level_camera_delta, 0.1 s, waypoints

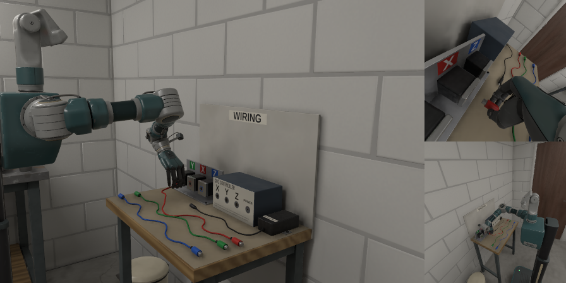R -136 398 1349, 8 99 6, 62 0 -79, 11, tips 16 33 124, 21 60 126, 4 59 126, -13 55 122, -28 55 110. Base. Camera 459, 0 16 99, 100 -1 0

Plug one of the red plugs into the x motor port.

R522502514500500500489t502522492i499487495m500493497r500499499l500500500 B500500500
